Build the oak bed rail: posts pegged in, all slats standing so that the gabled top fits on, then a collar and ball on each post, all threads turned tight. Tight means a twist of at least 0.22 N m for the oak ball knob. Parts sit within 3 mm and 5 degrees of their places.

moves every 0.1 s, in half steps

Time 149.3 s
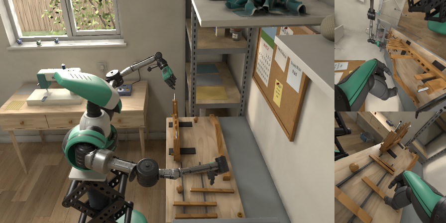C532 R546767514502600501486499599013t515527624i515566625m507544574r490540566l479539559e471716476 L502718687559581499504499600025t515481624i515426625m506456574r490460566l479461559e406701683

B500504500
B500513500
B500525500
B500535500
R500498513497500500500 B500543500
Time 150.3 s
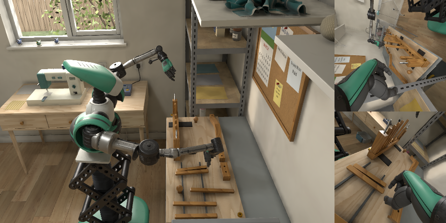C532 R546767550502600500486500599013t515527624i515566625m507544574r490540566l479539559e471716512 L502718723559581498504499600025t515481624i515426625m506456574r490460566l479461559e406701719

B500537500
B500528500
B500518500
hold
hold
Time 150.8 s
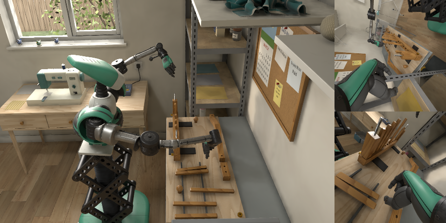C532 R546766563502600500486501599013t515527624i515566625m507544574r490540566l479539559e471716525 L502719737559581498505499600025t515481624i515426625m506456574r490460566l479461559e406701732

hold
hold
hold
R498500504t500498500i500502500
R498512501
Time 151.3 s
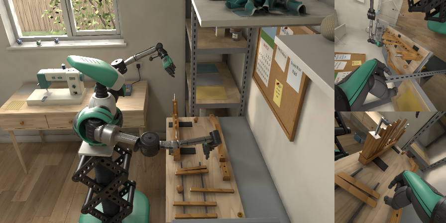C532 R546767563502600500486500599013t515527624i515567625m507544574r490540566l479539559e471716525 L502719736559581498505499600025t515481624i515426625m506456574r490460566l479461559e406701731

R497530497
R497550497
R496562498500502500500
R496554501
R498538501
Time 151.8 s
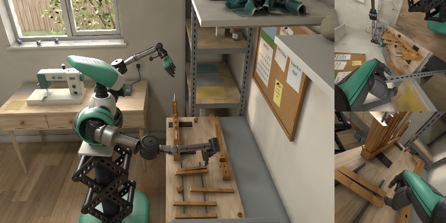C532 R545779562501600500487500599015t515526624i516568625m507544574r490540566l479539559e470722526 L502718736559581499505499600025t515481624i515426625m506456574r490460566l479461559e406701732

R498520501
hold
hold
hold
hold
R500502500t500501500
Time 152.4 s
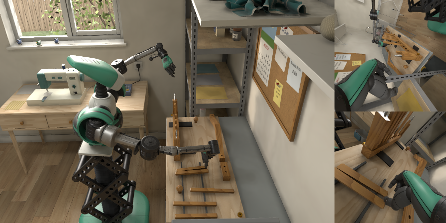C532 R545782562502600500487500599015t515526624i516568625m507544574r490540566l479539559e470723526 L502718736559581499505499600025t515481624i515426625m506456574r490460566l479461559e406701732

R500504500501500502500t500505499i500496499m500500498r500500499l500500499
R500510500t500501500i499499500m499500500r500500501l500500501
R499512498t500501500i500499500r500501500l500500501
R499514498500498500500t500503500i500498500m500500498r500501498l500500498
R500514500t500499500i500500501m500500501r499500500l500500499
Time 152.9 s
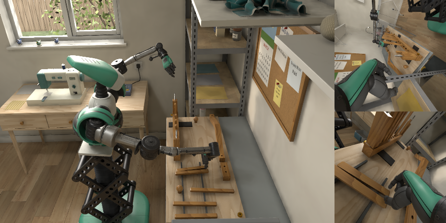C532 R545785562501600501486499599011t515529624i516566625m506544573r490541565l479539558e471724528 L502718736559581499505499600025t515481624i515426625m506456574r490460566l479461559e406701732

R501512502t500503499i500496499m500500499r500500499l500500499
R500512500t500497501i499501500m500500502r500500501l500500501
R499510498m500500501r500500501
R499508498t501496502
Rt501496501
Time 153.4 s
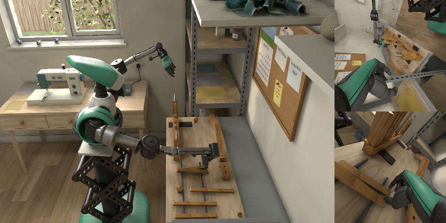C532 R545786562501600501486500599011t514529624i515567625m506543574r490540566l478539559e471725530 L502718736559581498505499600025t515481624i515426625m506456574r490460566l479461559e406701732

Rt502495501
hold
Rt502494501
Rt501499501i500498500
Rt500502501i500496501
Rt500503500i500496500
R499510498t501504500i501495500
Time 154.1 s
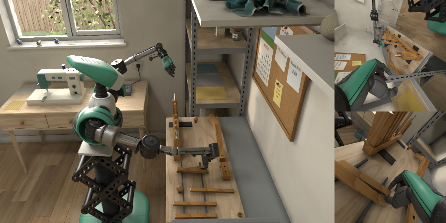C532 R545786562501600500486500599007t514531624i515564626m506543574r490540566l478539559e471725530 L502718736559581498505499600025t515481624i515426625m506456574r490460566l479461559e406701732

Rt501504500i501493499
Rt501501500i501496499
Rt501502499i501493498m500500497r500500498l501500498
R497504497r500500497
R495496497t501503499m500500497l501500497
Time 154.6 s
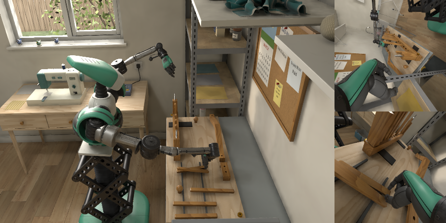C532 R545786562501600500486500599006t514532624i516562626m506544572r490540564l479539557e471725530 L502719736559581498505499600025t515481624i515426625m506456574r490460566l479461559e406701732

R492482497m500500497r500500497
R485464497m500500497r500500497l500500498
R476444497m500500497l500501498e479478439
R466432495502500499500m500500497r500501498e476472429
R459428493502500496500t500497501i499503501m500500506r500500505l500499505
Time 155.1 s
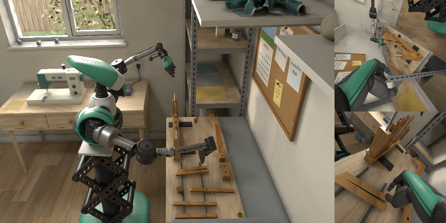C532 R539774561502600501486500599000t515536623i517556624m506544568r490541560l479540555e467721516 L502718736559581498505499600025t515481624i515426625m506456574r490460566l479461559e406701732

R469452495t500500502i500500502l500499505
Rt500501501i500499501
Rt500504500i500496500
R501500502500500500500t500505500i500494500
Rt500501500i500498500
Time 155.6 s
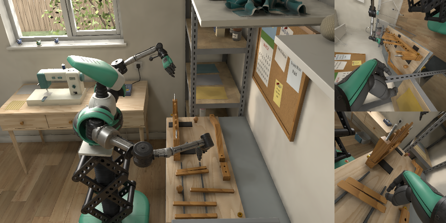C532 R536769561503600501486500599000t515538624i516554626m506544574r490540566l478539559e464719510 L502719736559581498505499600025t515481624i515426625m506456574r490460566l479461559e406702732

R504506499t500492500i499509499
R513520500t500487500i499515499
R525536502500498503500
R536550506
R534548505500498503500
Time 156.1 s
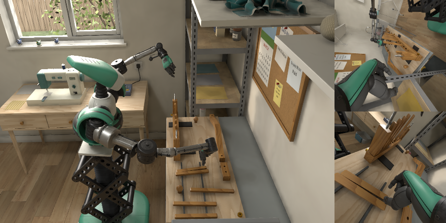C532 R542778561502600501485499599015t515526624i515568625m506544575r490540566l478539559e468722518 L502718736559581499504498600025t515481624i515426625m506456574r490460566l479461559e406702732

R527536504
R514520501
hold
hold
hold
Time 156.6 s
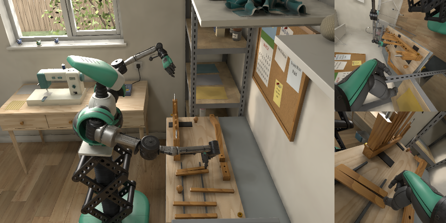C532 R545782562501600501485499599016t515525624i515568625m506544575r490540566l478539559e471723527 L502718736559581499505499600025t515481624i515426625m506456574r490460566l479461559e406702732

hold
R489506499
R477510501
R477512501
R487510500
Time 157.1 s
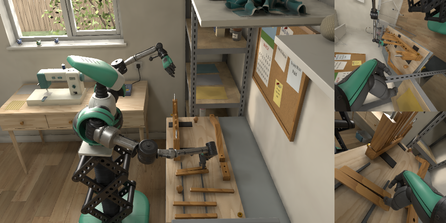C532 R541784562502600501485499599016t515525624i515568625m506544575r490540566l478539559e468725521 L502718736559581498505499600025t515481624i515426625m506456574r490460566l479461559e406702732

hold
hold
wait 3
R500500500
hold
hold
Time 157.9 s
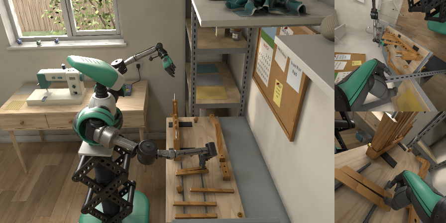C532 R541784562502600501485499599016t515525624i515568625m506544575r490540566l478539559e468725521 L502718736559581499505499600025t515481624i515426625m506456574r490460566l479461559e406702732

R500502500
hold
R498502501
R498502504
R497502508
R498502513t500501500
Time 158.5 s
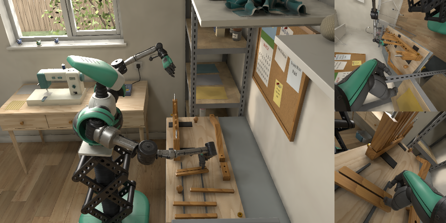C532 R540784563502600501485500599016t515525624i515568625m506544575r490540566l478539559e468726521 L502718736559581499505499600025t515481624i515426625m506456574r490460566l479461559e406702732

R498502513
R499500511
R498500510
R498500507
hold
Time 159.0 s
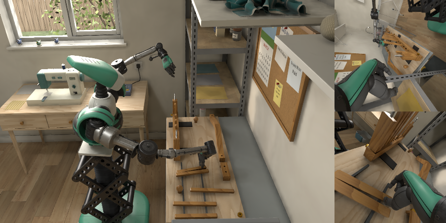C532 R540785565502600501485500599016t515525624i515568625m506544575r490540566l478539559e468726521 L502718736559581499505499600025t515481624i515426625m506456574r490460566l479461559e406702732

hold
R500496500
R503492497
R512486492
R518484487
R518490487
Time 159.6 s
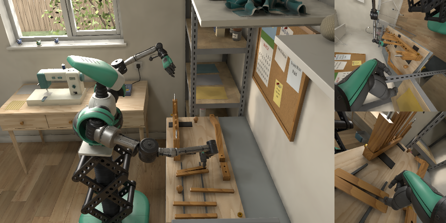C532 R543782564501600501485499599016t515525624i515568625m506544575r490540566l478539559e469725523 L502718736559581499505499600025t515481624i515426625m506456574r490460566l479461559e406702732

R515494490
R510496494
hold
hold
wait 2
R499502498498496501500t500501500i500501501
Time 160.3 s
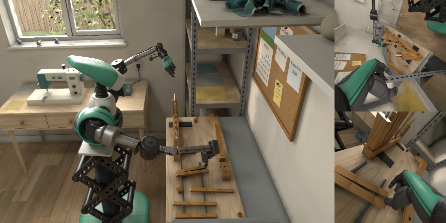C532 R545782563502600501485499599016t515525624i515568625m506544575r490540566l478539559e471724527 L502718736559581499505499600025t515481624i515426625m506456574r490460566l479461559e406702732

R499506498498494501500t500506499i500497500m500500498r500500499l501500499
R500510500500492500500t500501500i499500500m500500499r500500501l501500500
R499514498500490500500t500503499i500497499r500500501
R499514498t500498500i499500500m500500501r500500501
R499512498
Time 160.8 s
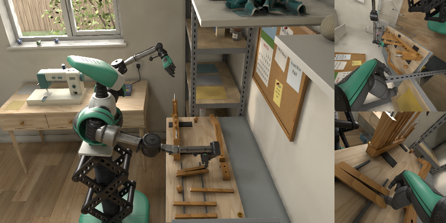C532 R544785562501600501478500598011t515529624i515566625m506544574r490540566l479539559e472724533 L502718736559581499505499600025t515481624i515426625m506456574r490460566l479461559e406702732

R498512501500498500500i500500501
R500514500t500499501
R500512500
R499510498t501499501
hold
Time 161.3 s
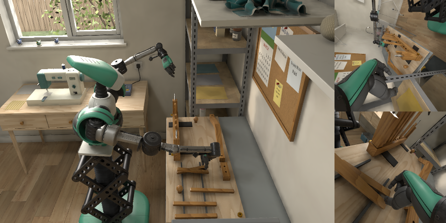C532 R544786563501600500477500597012t513528624i515567626m506544574r490540566l479539559e473724536 L502718736559581498505499600025t515481624i515426625m506456574r490460566l479461559e406702732

Rt503498501
hold
R499510498
Rt504498501
hold
Rt503503500i500496499
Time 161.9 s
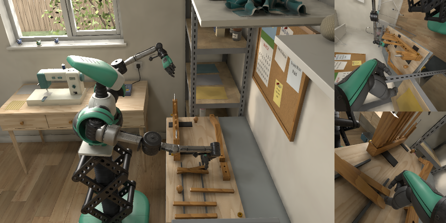C532 R545786563502600500477500597013t513527625i515567626m506544574r490540566l479539559e473724536 L502718736559581498505499600025t515481624i515426625m506456574r490460566l479461559e406702732

Rt502506500i500493500
Ri500494500
Rt502505500i501495500
R497510497t502501499i501495498r500500499
Rt502503499i501492497m500500497r500500497l500500498
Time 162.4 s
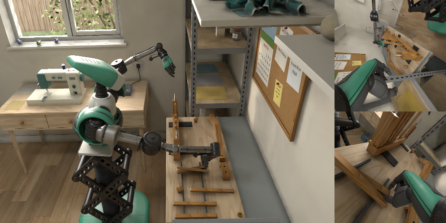C532 R545787563501600500477500597006t513532624i516563626m506544574r490540566l479539559e473724536 L502719736559581498505499600025t515481624i515426625m506456574r490460566l479461559e406702732

R498506494
R498500494t503504499i501494498m500500497r500500497l500500497
R495488494t503505499m500500497r500500497
R488474495t502505499m500500497r500500497l501501498
R482458494
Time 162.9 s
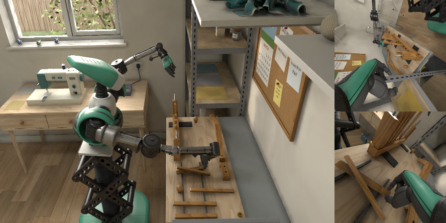C532 R543784562501600500477500597002t515534624i516558624m507544569r490540562l479539556e471724530 L502719736559581498505499600025t515481624i515426625m506456574r490460566l479461559e406702732

R475440492i500499500m500500497r500501498l500501498
R467428492502500499500i500499500e472476421
R465438493502500496500t499501501i499501502m500500506r500500505l500499505
R478470495t500501501
Rt500502501i500499501
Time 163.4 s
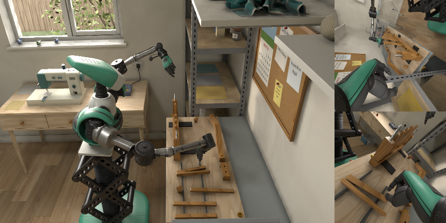C532 R536770560504600501477500597000t515536624i516557625m507544572r490540564l479539558e465720513 L502718736559581498505499600025t515481624i515426625m506456574r490460566l479461559e406702732

Rt500504500i501495500r500500502
R501500502500500500500t500501500i500497500
R504506502t500492500i499508500
R511518501t500487500i499514500
R520532504500500503500
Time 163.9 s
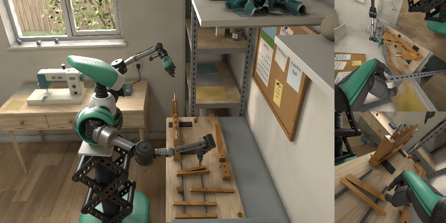C532 R537772561503600501477500597006t515532624i516561626m507544574r490540566l479539560e466721515 L502718736559581499505499600025t515481624i515426625m506456574r490460566l479461559e406702732

R528540508
R526538509500500503500
R521532506t500499500
R511518504
R503506500
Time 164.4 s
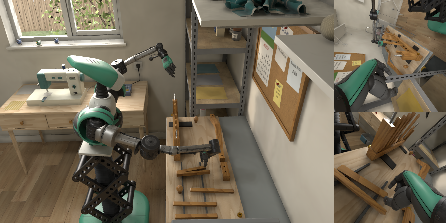C532 R543781562501600501477499597015t515526624i515568626m507544574r490540566l479539560e471723528 L502719736559581499505499600025t515481624i515426625m506456574r490460566l479461559e406702732

hold
hold
hold
hold
R500500500
R500502500
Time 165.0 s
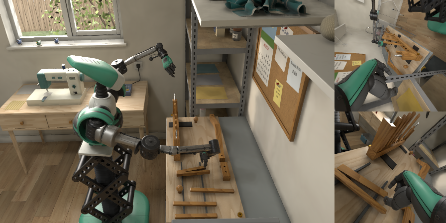C532 R543781562501600501477500597015t515526624i515568626m507544574r490540566l479539560e471723528 L502718736559581499505499600025t515481624i515426625m506456574r490460566l479461559e406702732

R502508499
R503516497498502501500
R503522497
R503524497
R502520499
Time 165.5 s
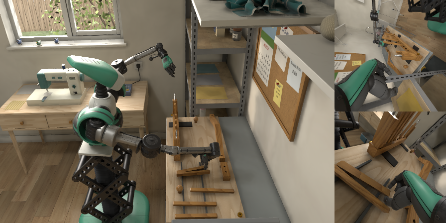C532 R544786562501600500478500598015t515526624i515568626m507544574r490540566l479539560e472725532 L502718736559581499505499600025t515481624i515426625m506456574r490460566l479461559e406702732

R502514499
R500506500
hold
hold
Rt500501500i500498500
Rt500505500i500494500
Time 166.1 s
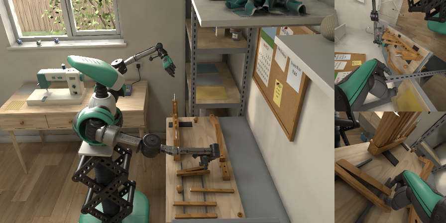C532 R544787562501600500478500598015t515526624i515568626m507544574r490540566l479539560e472725533 L502718736559581499505499600025t515481624i515426625m506456574r490460566l479461559e406702732

hold
Rt500504500i500494500
Rt500504500i501493500
Rt500502500i500496499
Rt500505498i501494497m500499497r500500497l500500498
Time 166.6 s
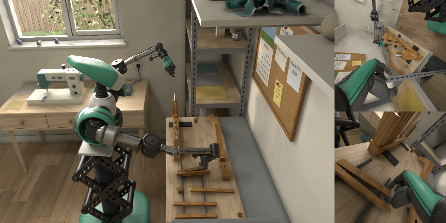C532 R544787562501600500478500598008t515530625i516561627m507544574r490540566l479539560e472725533 L502718736559581499505499600025t515481624i515426625m506456574r490460566l479461559e406702732

R499496498m500500497
R496490498t500509498i501492498m500500497r500500497l501500497
R493476498m500500497r500500497
R487462498t500508499m500500497r500500497l501500497
R480446496
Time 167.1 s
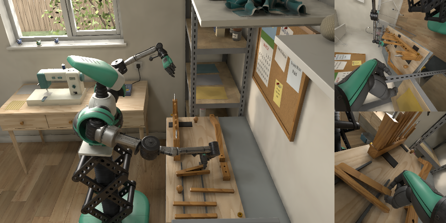C532 R542783561501600500478500598007t515530624i515561626m507544569r490540562l479539556e470724527 L502718736559581498505499600025t515481624i515426625m506456574r490460566l479461559e406702732

R471434493502500499500m500500497r500501498l500501498e479478429
R462424490502500496500e468474419
R453422488502500493500e461476418
R449426486505500488500e453480417
R446434486506500482500
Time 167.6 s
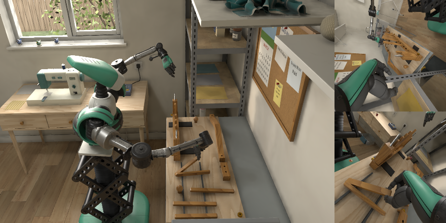C532 R532764559508600501478500598007t515530625i515561626m507544567r491541560l479540554e461719505 L502718736559581498505499600025t515481624i515426625m506456574r490460566l479461559e406702732

R443444486507500478500
R443452486508500472500
R443458486510500468500
R443458488510500465500
R445460491510500465500
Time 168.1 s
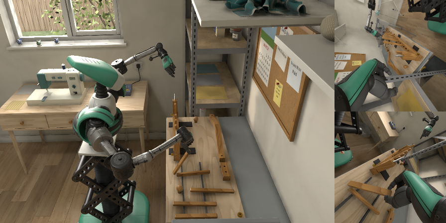C532 R518751556535594507479500598007t515530625i515561626m507544567r491541560l479540554e440716486 L502718736559581498505499600025t515481624i515426625m506456574r490460566l479461559e406702732

R452460496510500465500
R467462507508500469500
R484466519506500474500
R506472535506502479500
R526478549504502483500
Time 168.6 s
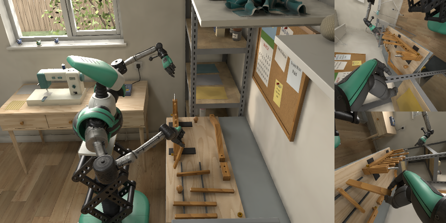C532 R512741559558580512480500598007t515530625i515561626m507544567r491541560l479540554e428713479 L502718736559581498505499600025t515481624i515426625m506456574r490460566l479461559e406702732

R545484564502504487500e555504524
R557490575502504490500
R559492584501504492500
R555494589502506493500t502508498r499501499l500501499
R548494596502506493500
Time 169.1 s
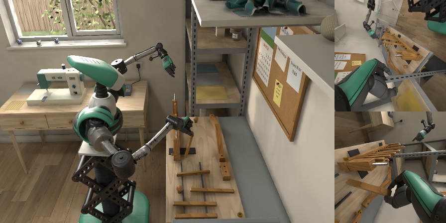C532 R526738579566575511483500599007t515530625i515561626m507544567r490541560l479540554e446715490 L502719736559581499505498600025t515481624i515426625m506456574r490460566l479461559e406701732

R539494598502506493500
R527494603499506493500e564494566
R518494608499506493500e560490570
R511494612502506493500e555496577
R507494613502506493500e549496579
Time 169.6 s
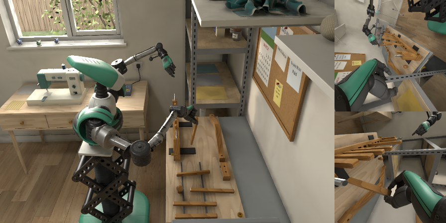C532 R534736607570571508488500599007t516530625i515561626m507544567r490542559l478541553e464715509 L502718736559581499504498600025t515481624i515426625m506456574r490460566l479461559e406702732

R505494611502504493500
R504494612501504492500
R500494611501506492500
R494494610500506494500
R483494606500506494500
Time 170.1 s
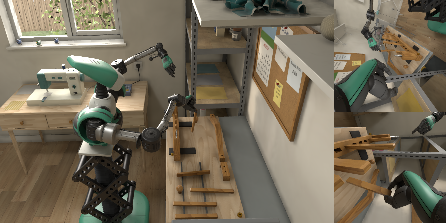C532 R535734636574567506493500600007t516530625i515561626m507544567r490542559l478541553e474714533 L502718736559581499504498600025t515481624i515426625m506456574r490460566l479461559e406702732

R472494603502506493500
R460494598502506493500e506490584
R450494595502504493500
R442496589499504493500e495486578
R435496581500504494500e493464572
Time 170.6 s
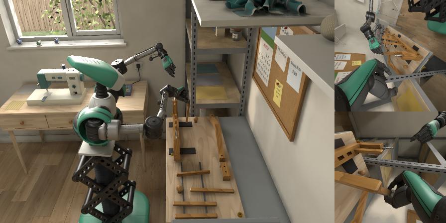C532 R524733662578563503497499600007t516530625i515561626m507544567r490542559l478541553e475712556 L502718736559581499505498600025t515481624i515426625m506456574r490460566l479461559e406702732

R435498569500504494500t499508498i501493498e490450559
R436502555500504494500e489466552
R442502539e490488540
R448506526502502499500e492500528
R459504514
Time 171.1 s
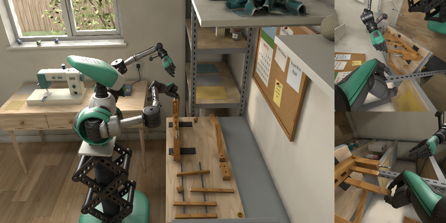C532 R509733676580560500501499600007t515530625i515561626m507544567r490542559l478541553e472705568 L502718736559581498505499600025t515481624i515426625m506456574r490460566l479461559e406701732

R468506506
R480504501
hold
hold
R497500500
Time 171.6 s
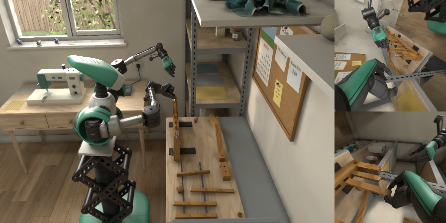C532 R504734677580560500501499600007t515530625i515561626m507544567r490542559l478541553e472705569 L502719736559581498505499600025t515481624i515426625m506456574r490460566l479461559e406701732

R494500500
R494500500
R497500500
hold
Rt502508498
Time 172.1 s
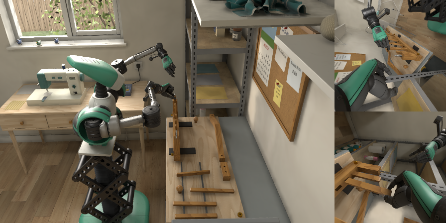C532 R503735677580560500501499600007t515530625i515561626m507544567r490542559l478541553e472705569 L502718736559581498505499600025t515481624i515426625m506456574r490460566l479461559e406701732

hold
hold
hold
hold
hold
R498498501
